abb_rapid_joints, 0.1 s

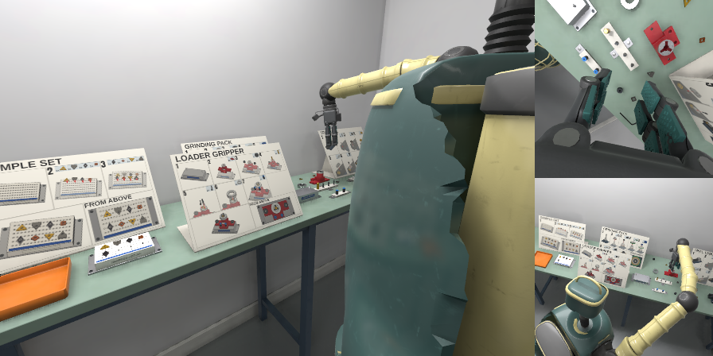R joints 120 7 59 64 126 88 -29, 878 36 1116, -4 -11 -99, 96 -27 -1, 45. Torso joints 603. Base. Camera -306 287 1276, 96 6 -28, 5 -100 -2
MoveAbsJ [119.5,7.4,58.8,63.7,125.6,88.3,-29.0], vmax, fine, tool0;
g_MoveTo 45.4;
Set_torso [602.7];
Set_base [0.0,0.0,0.0];

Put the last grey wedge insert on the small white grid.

MoveAbsJ [116.6,8.4,57.7,62.6,123.7,85.9,-30.6], vmax, fine, tool0;
